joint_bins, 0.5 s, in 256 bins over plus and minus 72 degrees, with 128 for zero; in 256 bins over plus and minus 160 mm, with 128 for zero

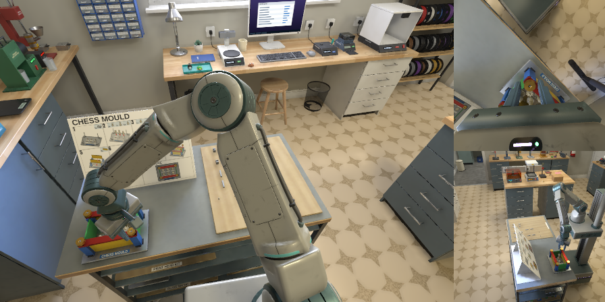R joints -12 47 55 111 -52 51 -138, 350 380 99, 1 0 -100, -80 60 0, 35. Torso joints 593. Base. Camera 4 138 747, 70 -10 -71, -15 -99 0

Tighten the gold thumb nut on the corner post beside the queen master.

128 128 128 128 128 128 128 0 128 128 128 128
